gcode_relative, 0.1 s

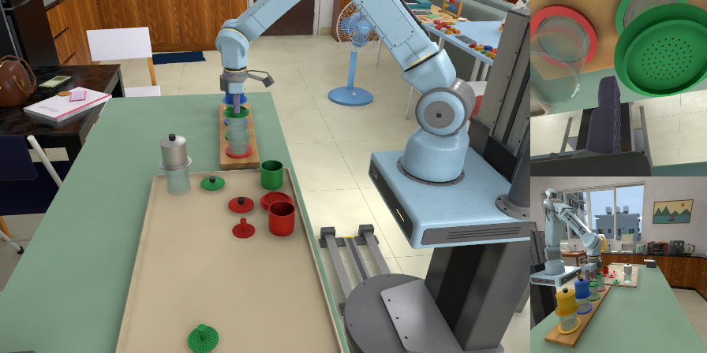R 547 -238 947, 1 -1 -100, -2 -100 1, 72. Base. Camera 587 881 1428, -9 -84 -54, -99 11 0

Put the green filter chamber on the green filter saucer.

G91 G1 X-5.0 Y16.7 Z6.2
